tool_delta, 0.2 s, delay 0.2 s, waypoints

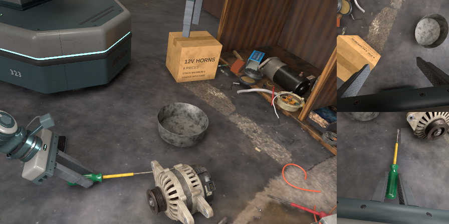R -161 606 448, 65 74 14, 21 0 -98, 24. L 115 333 911, 0 100 0, -31 0 -95, 128. Camera 627, 6 62 78, 99 -10 0

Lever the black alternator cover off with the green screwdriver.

R498500502500500501476 L500500500500500500500
